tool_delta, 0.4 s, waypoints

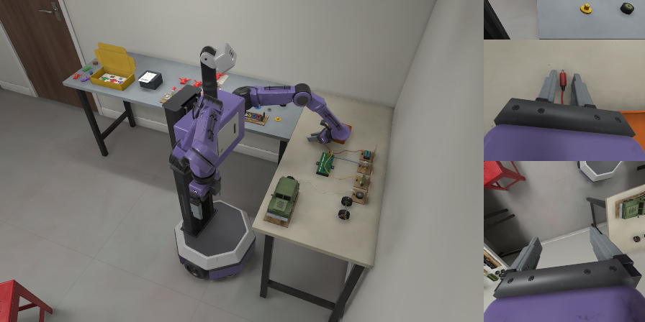R -108 872 676, 0 100 0, 50 0 87, 94. L 410 1335 1518, -64 60 48, 60 0 80, 31. Base. Camera 2134, 0 71 70, 100 0 0

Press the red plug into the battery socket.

L500500500500500500469 B500500500
